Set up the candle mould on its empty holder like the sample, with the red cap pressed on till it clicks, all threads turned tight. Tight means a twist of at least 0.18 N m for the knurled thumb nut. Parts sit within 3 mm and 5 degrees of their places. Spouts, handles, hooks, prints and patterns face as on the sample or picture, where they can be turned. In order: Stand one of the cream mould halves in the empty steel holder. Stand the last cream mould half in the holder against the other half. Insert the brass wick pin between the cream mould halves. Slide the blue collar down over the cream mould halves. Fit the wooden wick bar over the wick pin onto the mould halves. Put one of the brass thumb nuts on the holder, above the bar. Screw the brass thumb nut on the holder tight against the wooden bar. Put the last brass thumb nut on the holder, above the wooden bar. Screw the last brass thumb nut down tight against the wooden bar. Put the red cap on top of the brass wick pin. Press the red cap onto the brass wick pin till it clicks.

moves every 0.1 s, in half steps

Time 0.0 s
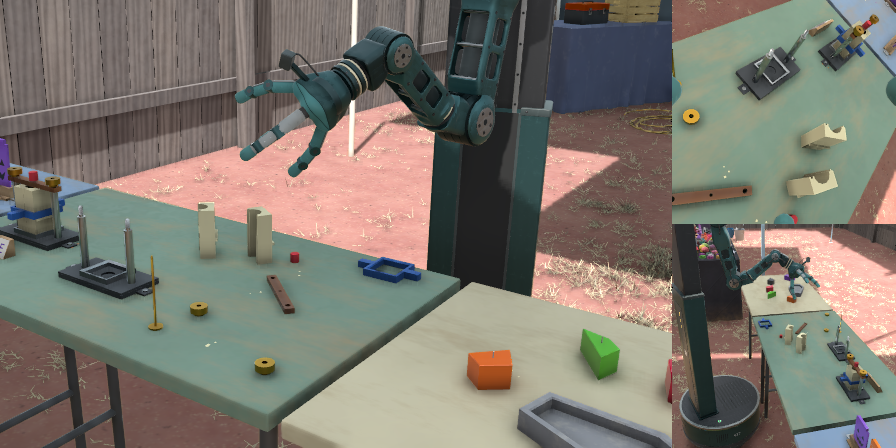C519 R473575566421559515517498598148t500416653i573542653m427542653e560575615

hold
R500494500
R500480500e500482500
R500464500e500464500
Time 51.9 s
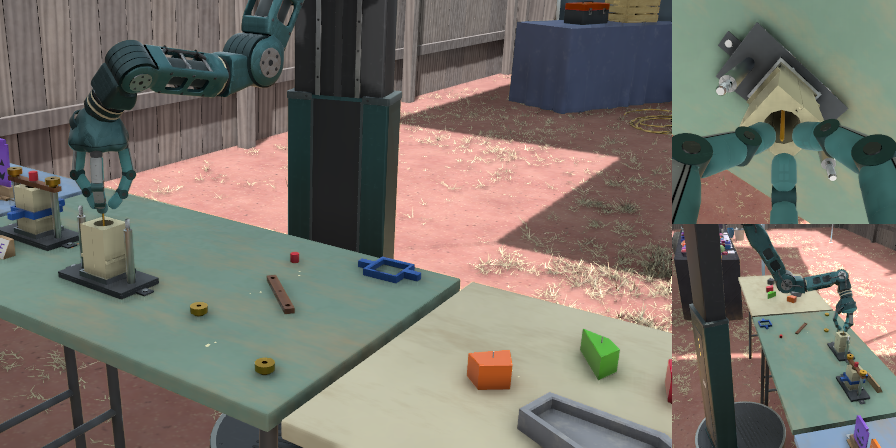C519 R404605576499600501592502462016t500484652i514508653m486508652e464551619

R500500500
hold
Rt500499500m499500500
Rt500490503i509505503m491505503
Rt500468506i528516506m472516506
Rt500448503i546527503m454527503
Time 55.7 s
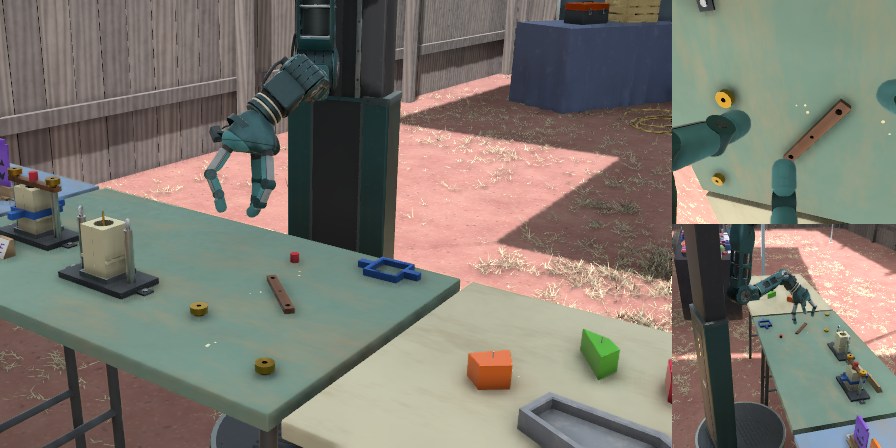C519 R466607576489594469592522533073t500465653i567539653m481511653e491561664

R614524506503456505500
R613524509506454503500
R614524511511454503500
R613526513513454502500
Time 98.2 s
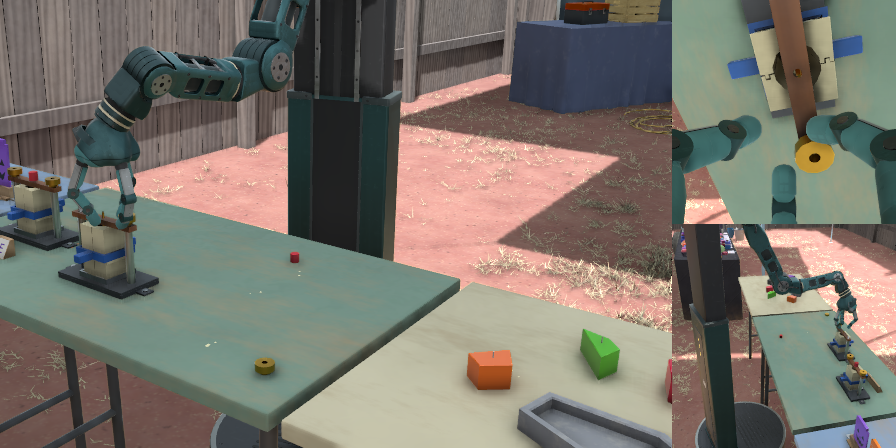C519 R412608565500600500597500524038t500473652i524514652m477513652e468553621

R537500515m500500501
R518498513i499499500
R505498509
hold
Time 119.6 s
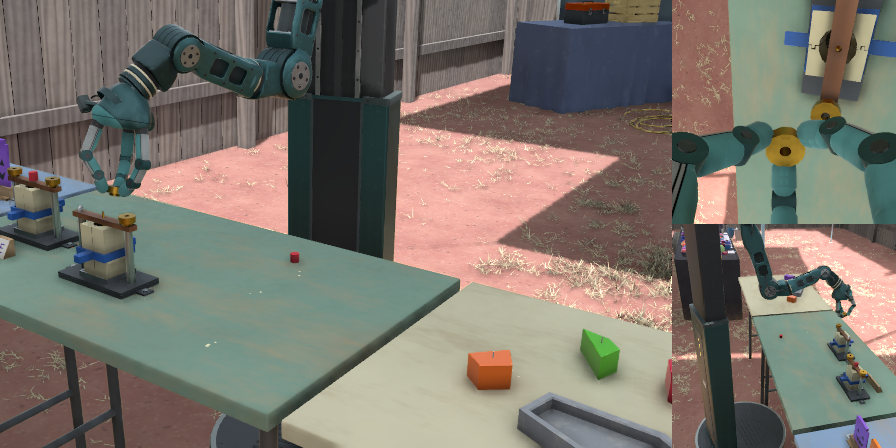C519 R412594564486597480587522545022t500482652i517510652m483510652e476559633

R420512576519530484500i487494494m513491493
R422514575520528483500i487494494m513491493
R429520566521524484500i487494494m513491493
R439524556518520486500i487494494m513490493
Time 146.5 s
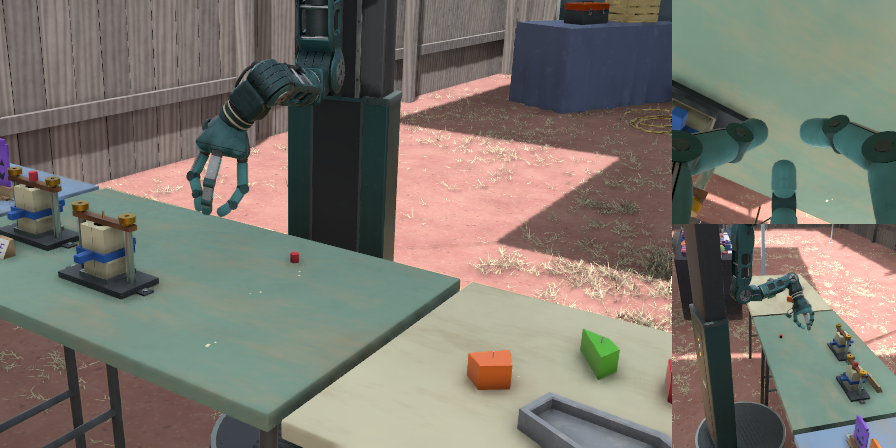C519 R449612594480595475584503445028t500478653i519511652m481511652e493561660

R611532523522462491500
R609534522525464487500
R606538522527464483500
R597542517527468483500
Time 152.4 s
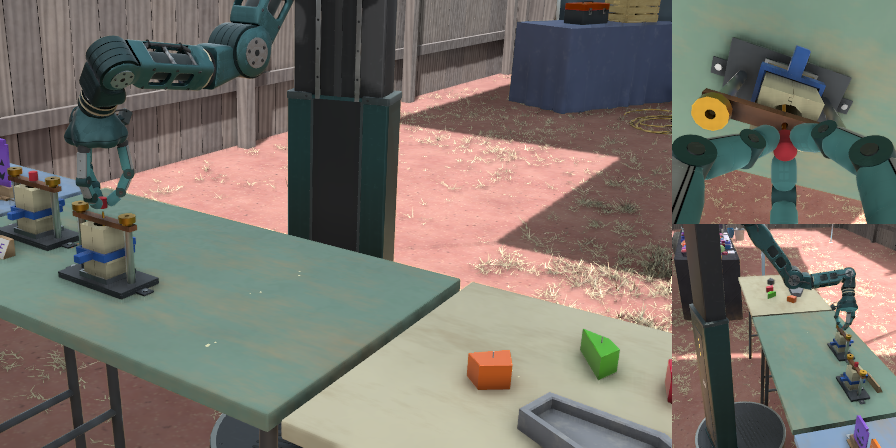C519 R404603575500600500569500428011t500487652i512507652m487507652e458546613

hold
R500506500
R499510498
R500512500
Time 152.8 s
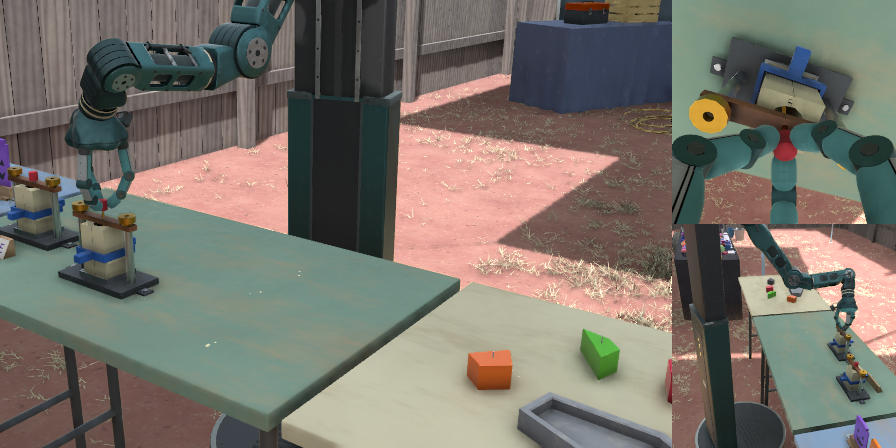C519 R404604575500600500569500428011t500487652i512507652m487507652e459546613

R500510500
R501510502
R500510500
R500510500
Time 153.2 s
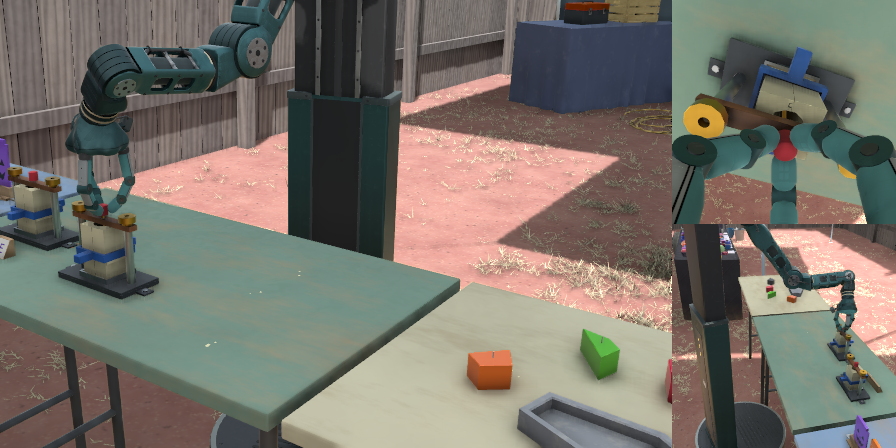C519 R404607575500600500569500428011t500487652i512507652m487507652e459546613

R500508500
hold
hold
Rt500507497i490495494m510494494
Rt500502499i496498498m504498498
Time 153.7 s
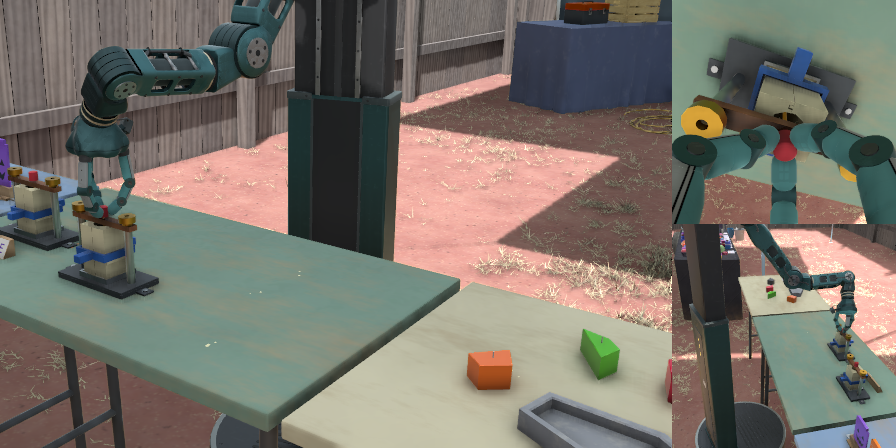C519 R404607575500600500569500428011t500487652i512507652m487507652e459546613

Rt500499500i501500500m499500500
Rt500499500i501501500m499501500
Rt500498500i502501500m498501500
Rt500498500i502501500m498501500
Rt500495500i504503500m496502500
Rt500495500
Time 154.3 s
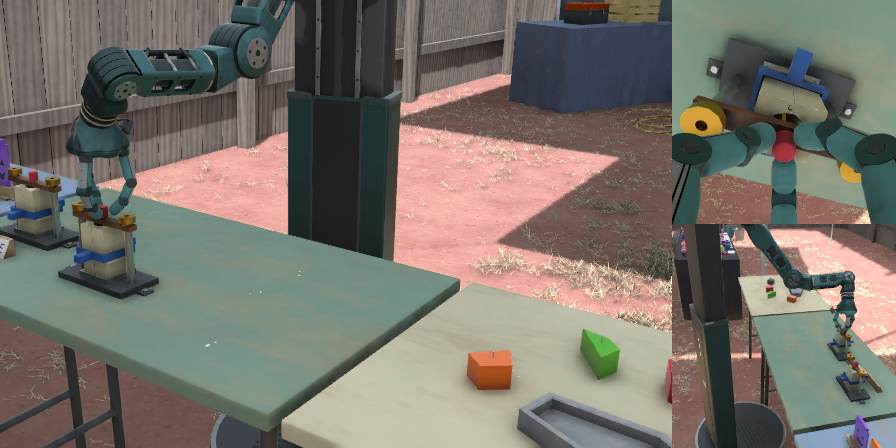C519 R404607575500600500569500428019t500483652i515509652m484509652e459546613

Rt500496500
hold
hold
hold
R500488500t500504500i496498500m504498500
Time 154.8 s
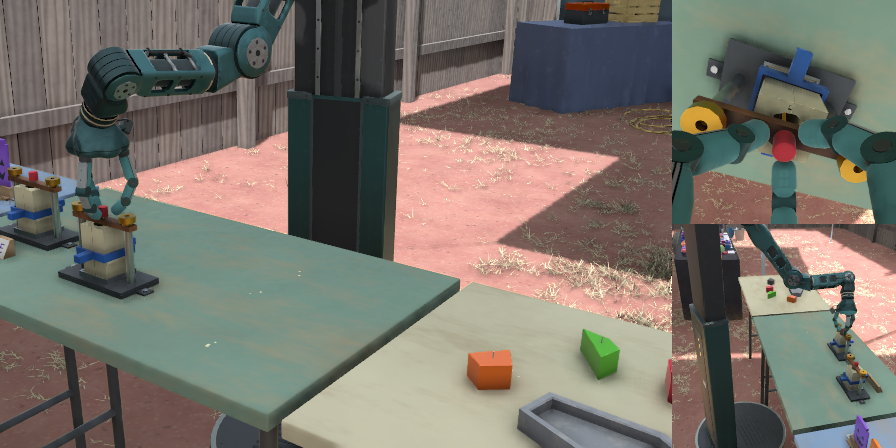C519 R404607575500600500569500428026t500479652i518510652m482511652e459546613

R500478500
R500478500t500504500i496498500
R500482500t500504500i496498500m504498500
R500488500t500504500i496498500m504498500
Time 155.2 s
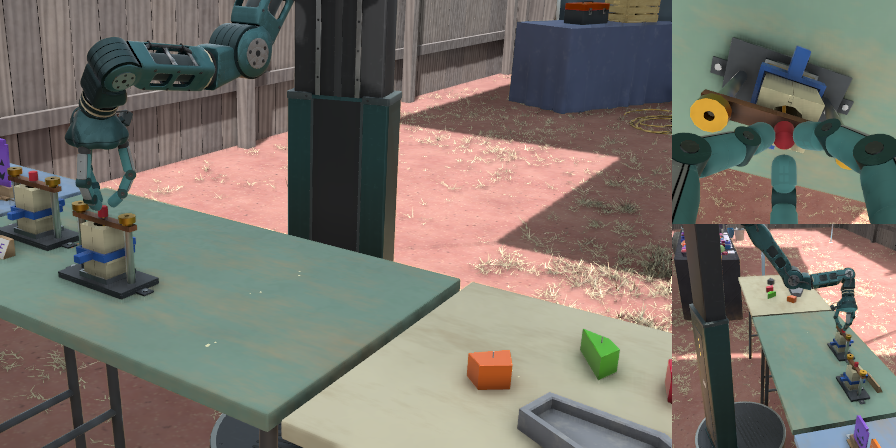C519 R404603575500600500569500428016t500484652i514508652m486508652e459546613

Rt500504500i496498500m504498500
Rt500504500i496498500m504498500
R500502500t500504500i496498500m504498500
R500506500t500504500i496498500m504498500
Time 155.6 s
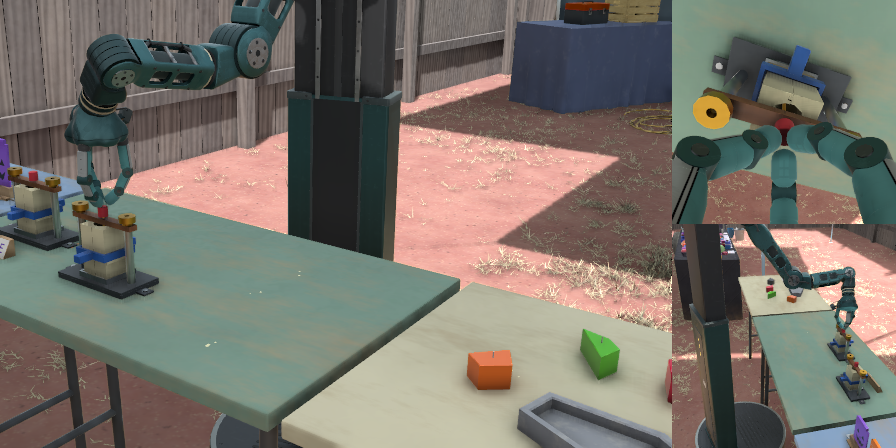C519 R404603575500600500569500428006t500489652i510506653m490506652e459546613

R500508500t500504500i496497500m504498500
R500512500t500504500i495497500m504497500
R502514499t500501500i498499499m502499499
R503520501t500513492i483490488m517490488
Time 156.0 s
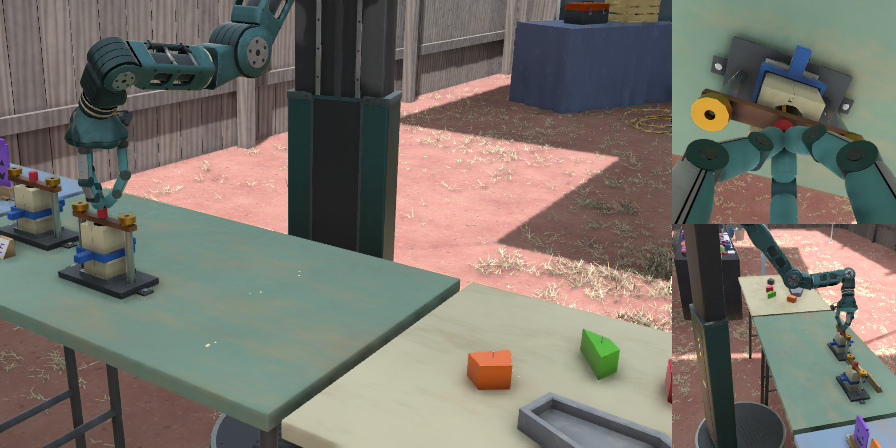C519 R404604575499600500569500428001t500492653i507504653m492505653e459546613

R503528501t500524483i470482473m530483473
R501534502t500531475i462478460m538478460
R501538502t500531476
R501538502
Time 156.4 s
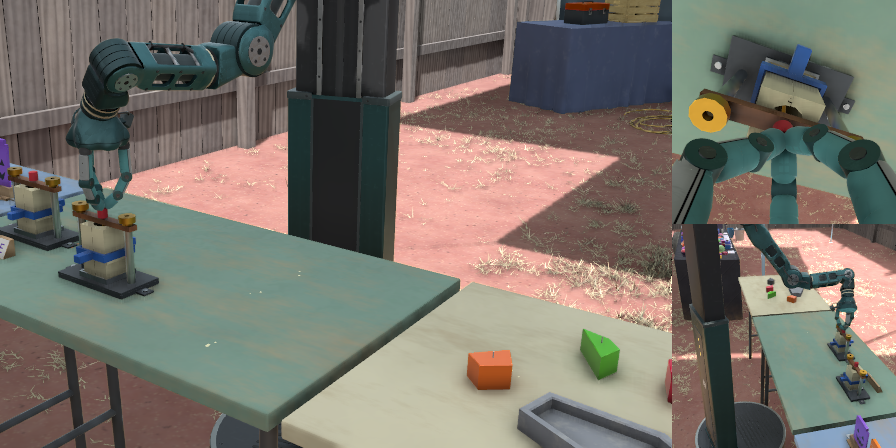C519 R404604575498600499569501428000t500493652i508504653m492505653e458546613

hold
hold
R501540502
R501542502
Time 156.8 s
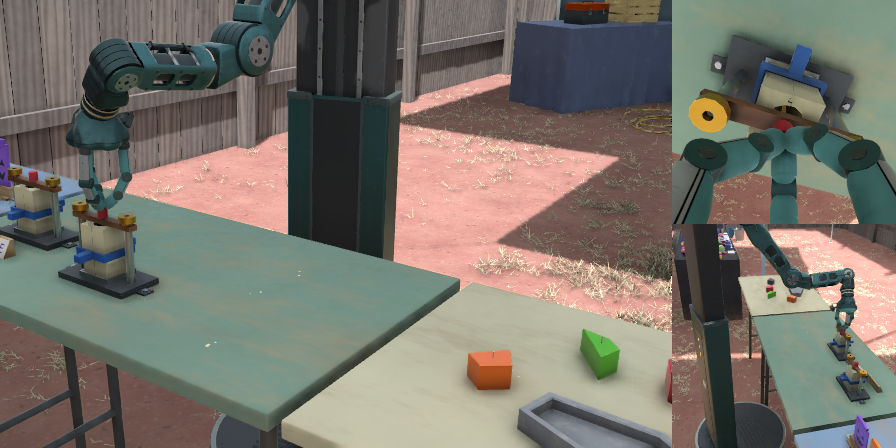C519 R404604575498600499569500428000t500493652i508504653m492505653e458546613

hold
hold
R501522502t500530477i462478462m538478462
R504498503t500516487i475485477m525485477
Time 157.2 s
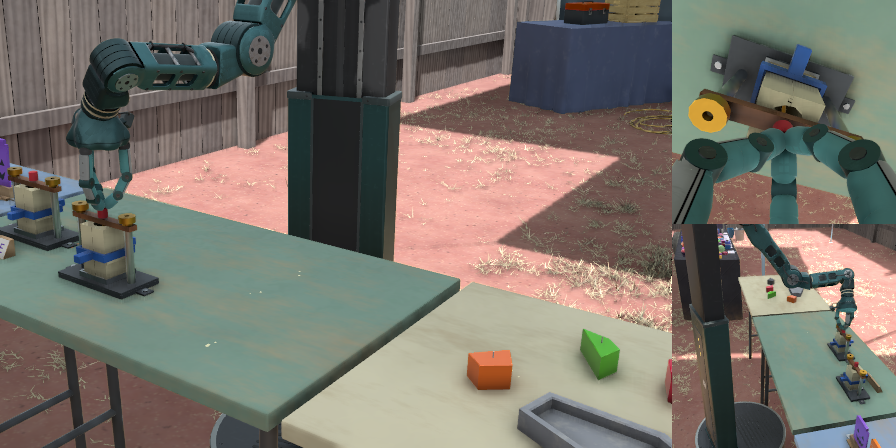C519 R404604575499600499569500428000t500493652i507504653m492505653e458546613

R510464511498502501500t500488498i504502495m496502495
R522430520493500508500t500470501i527516500m473516500
R550424544489500513500i532518503m469518503
R572440560486500516500t500475502
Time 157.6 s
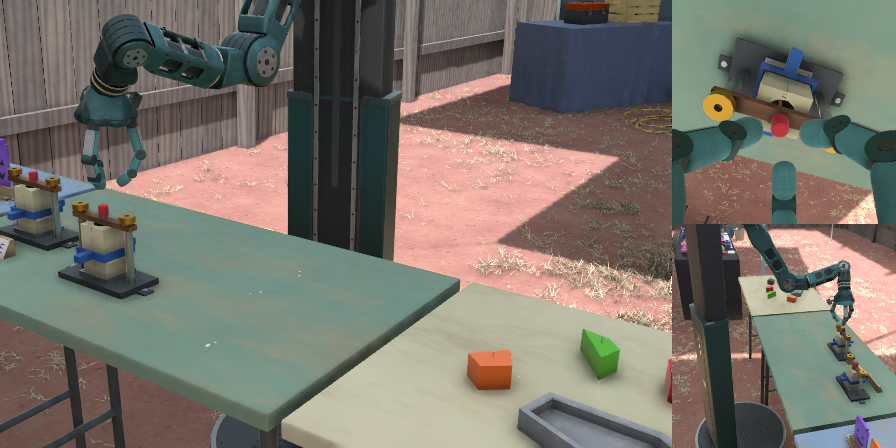C519 R408594579494600495569500428044t500469652i525515652m474515652e465552619

R569462559482500521500
R553480545479500524500
R536490531476500528500
R528494524476500528500
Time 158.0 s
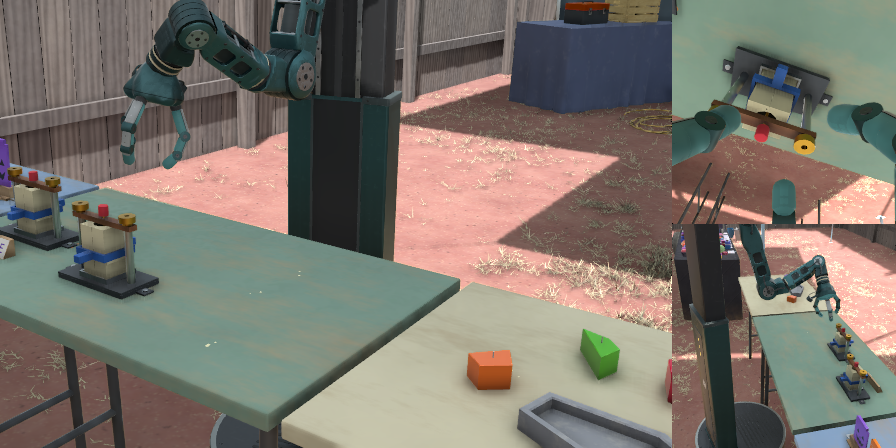C519 R419588589477595480569501427069t500457652i537522653m463521653e480560636

R522494520475500526500
R518494518478500523500
R512496510488500515500
hold
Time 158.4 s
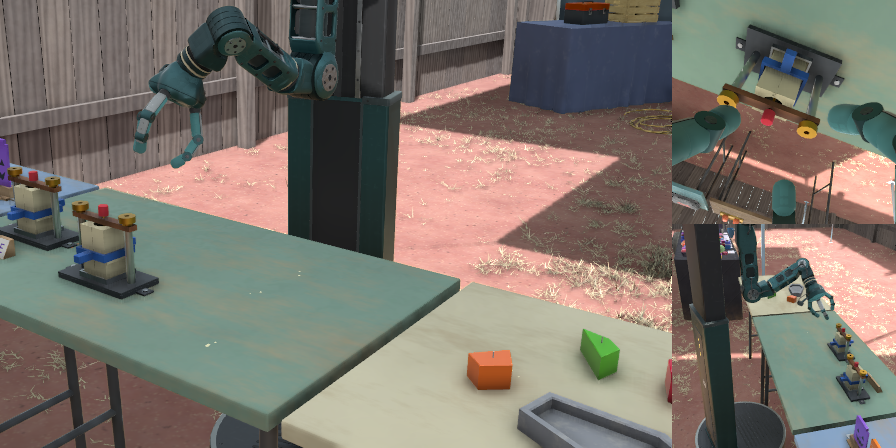C519 R423586592462587467568502427069t500457652i537522653m463521653e489562649

R499502498500500500500
hold
R497502499502498499500t500502501i497498500m503498500
R494500497510492493500t500508501i492496500m508496500
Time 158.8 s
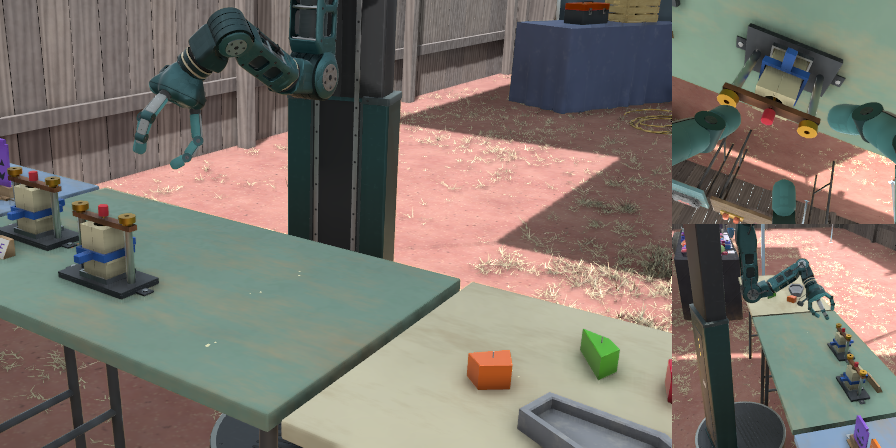C519 R423587592463587467569502427069t500457652i537521653m463521653e489562649

R488502490522484486500t500512500i489494500m511494500
R481504481534476478500t500513500i489494500m511494500
R474506475538468473500t500513500i489494500m511494500
R468508474536460474500t500505499i493496498m506496498
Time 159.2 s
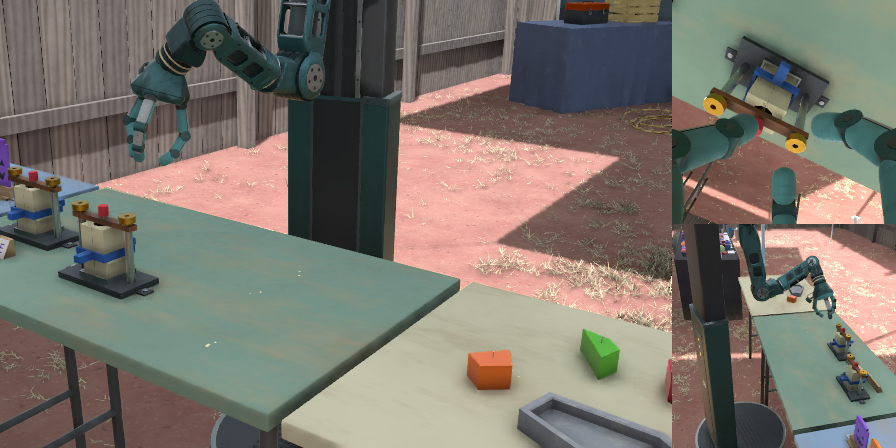C519 R420587589480596482580506440040t500472653i525514653m475514653e481560638

R467510472533454476500t500516493i480488490m520488490
R466510470527450482500t500502499i498499499m502499499
R466512468518446486500t500511496i488493495m511493495
R466516468508440494500t500495504i507504505m493504505
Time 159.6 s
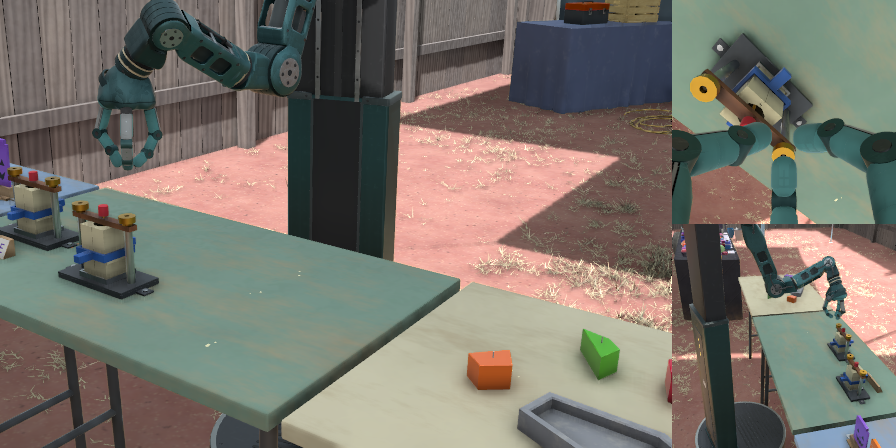C519 R413590583497600497596502473018t500481650i514508649m486508649e471556627

R463520467504440498500t500502499i496498499m504498499
R463530467503440501500t500494503i507504504m493504504
R466538468502446499500i505503502m495503502
R478544480500462500500t500496502
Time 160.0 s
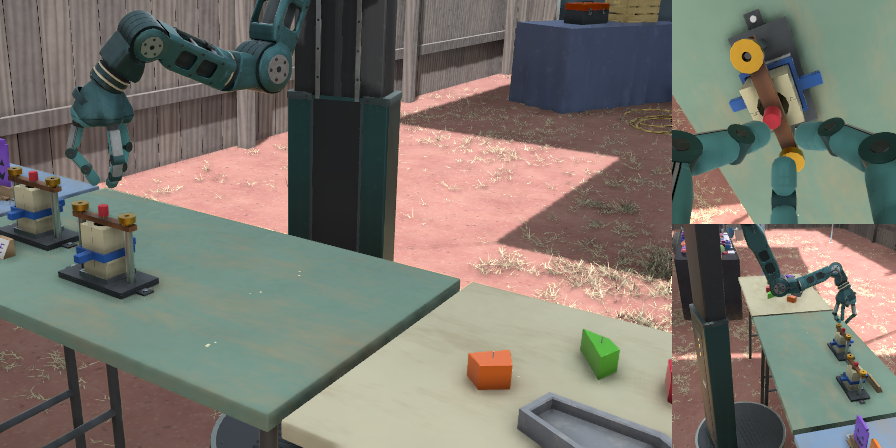C519 R405596576500600500599500515024t500479652i517510652m483510651e467554626

R490544489500480500500
R499530498
R500510500
hold
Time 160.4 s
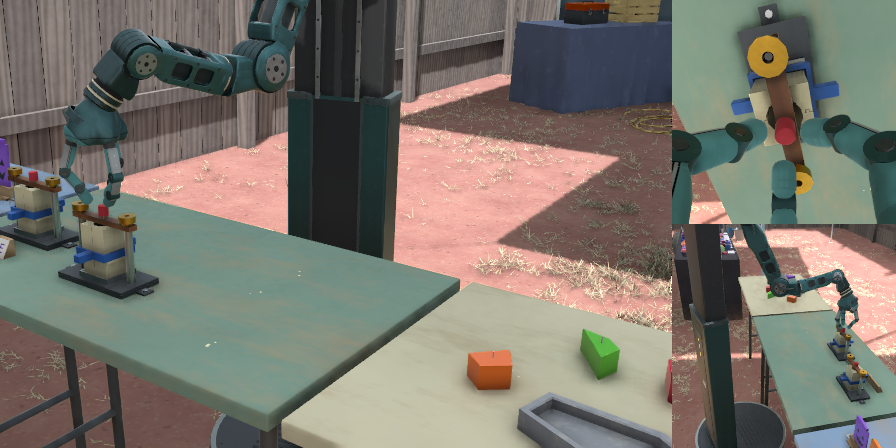C519 R404602575500600500597500523028t500478652i519511652m481511652e466554626

hold
R500508500
R500516500
R500520500
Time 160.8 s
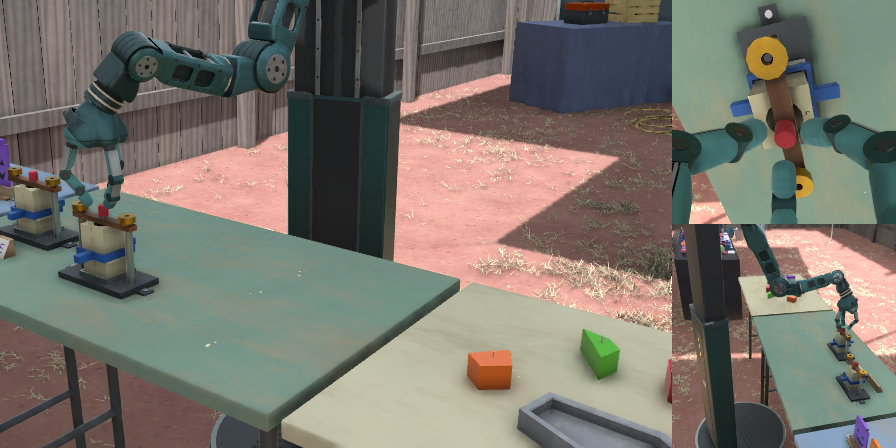C519 R404603575500600500597500523029t500478652i520511652m481511652e467555626

R500520500
R500518500
R500514500
hold
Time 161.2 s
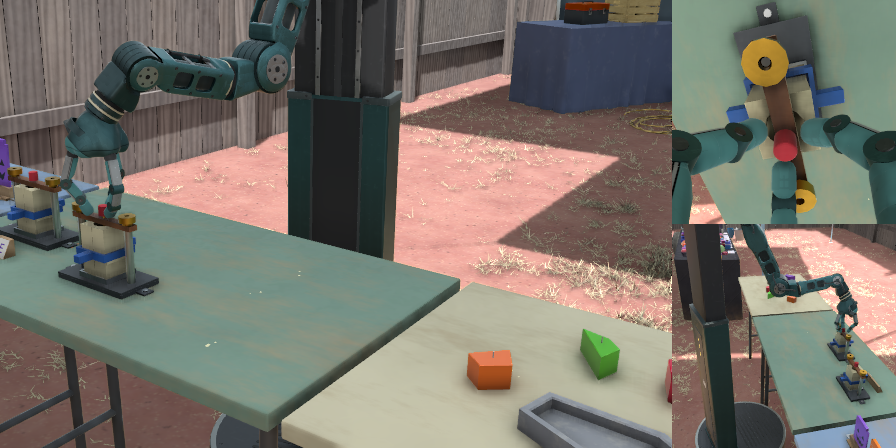C519 R404607575500600500597500523029t500478652i520511652m481511652e467555626

hold
hold
R497500504
R497500508
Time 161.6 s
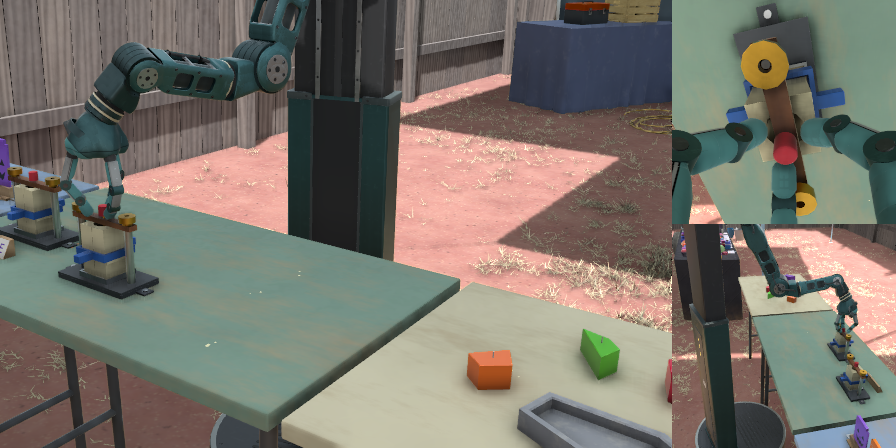C519 R404607575500600500597500523029t500478652i520511652m481511652e467555626

R497500508
R497500504
R496500502
hold
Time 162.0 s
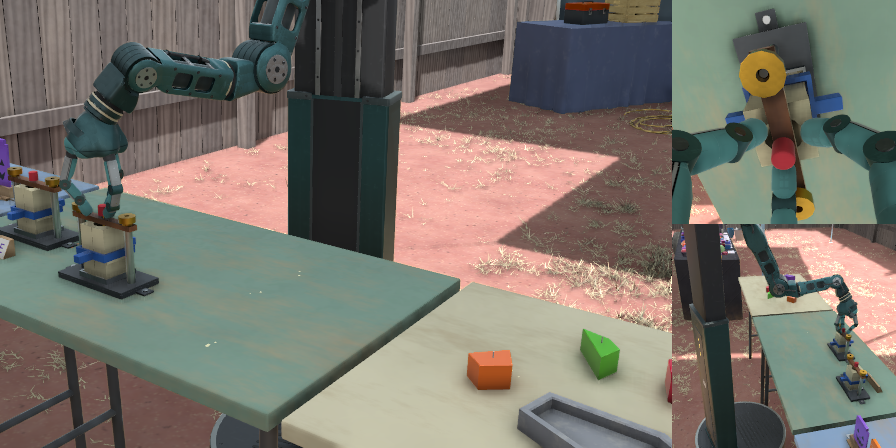C519 R403607576500600500597500523029t500478652i520511652m481511652e467555627

hold
R498498501
hold
hold
hold
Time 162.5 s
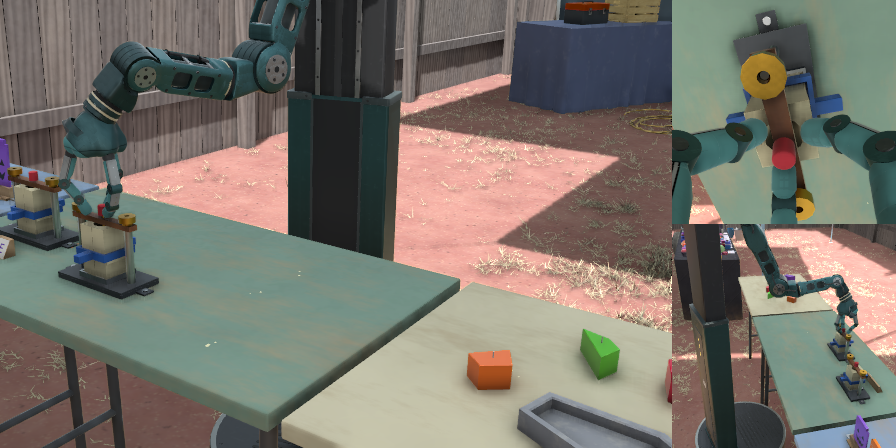C519 R403607577500600500597500523029t500478652i520511652m480511652e467555627

R498500501
hold
hold
hold
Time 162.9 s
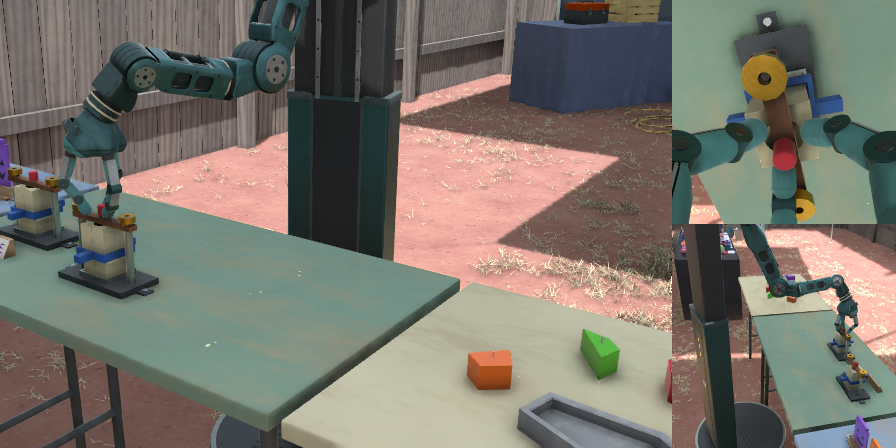C519 R403607577500600500597500523029t500478652i520511652m480512652e466555627

hold
R501502502
hold
R500504500
hold
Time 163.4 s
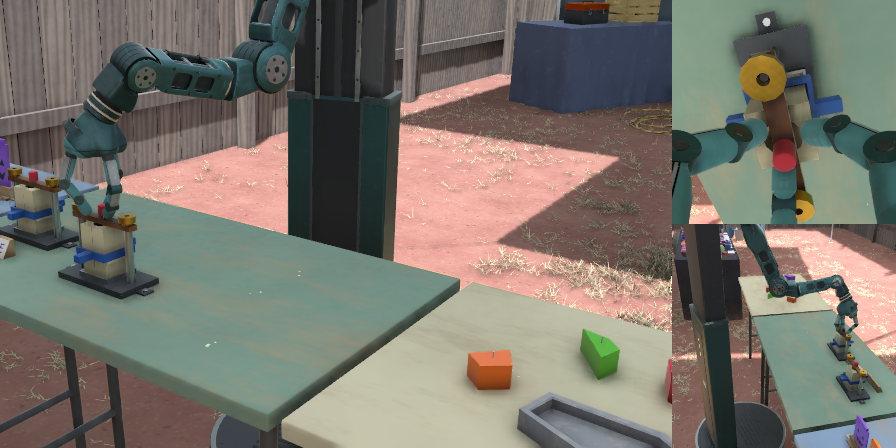C519 R403608577500600500597500523029t500478652i520511652m480512652e467555627

R502504499
hold
R504502498
R504500495
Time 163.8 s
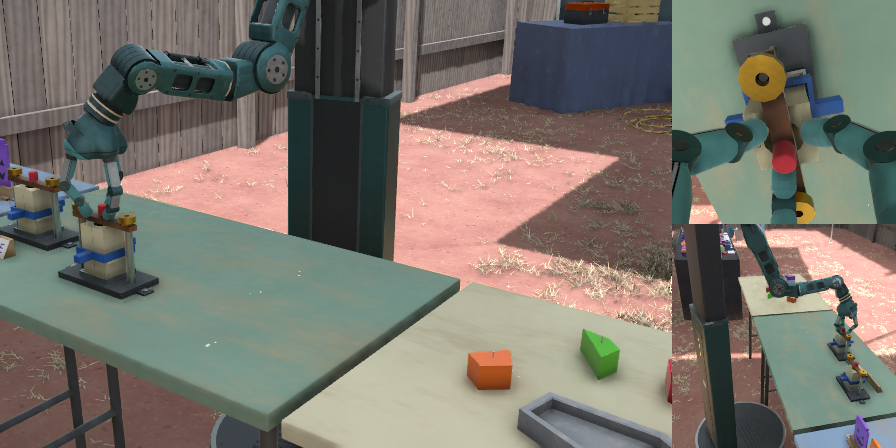C519 R403608577500600500597500523029t500478652i520511652m480512652e467555627

R505500493
R505500493
R504498495
hold
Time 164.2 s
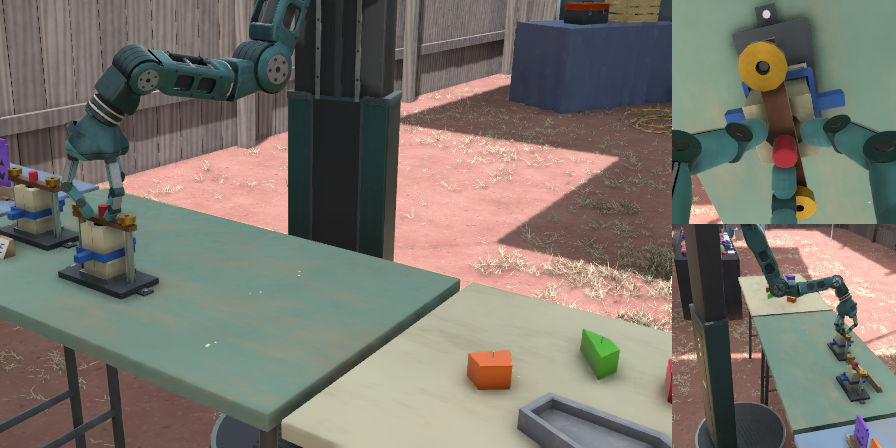C519 R404608575500600500597500523029t500478652i520511652m480512652e467555627

hold
hold
R499496507
R499494512
R499494512
